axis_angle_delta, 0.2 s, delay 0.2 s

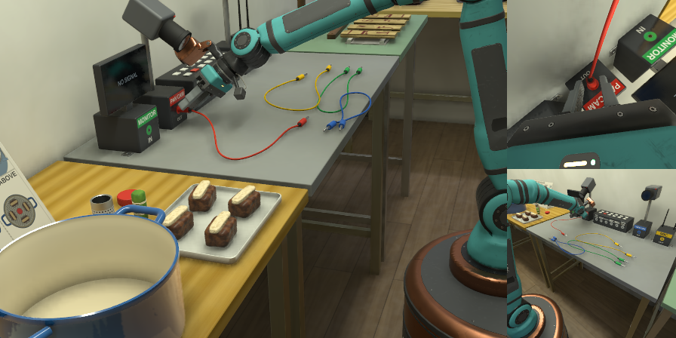R 717 491 910, 48 62 -62, -37 78 50, 30. Camera -570 1464 1439, 67 -62 -41, -70 -71 -6

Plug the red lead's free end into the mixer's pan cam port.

position: -5.6 -3.1 0.8; rotation: -0.26 -0.09 -0.96 9.5
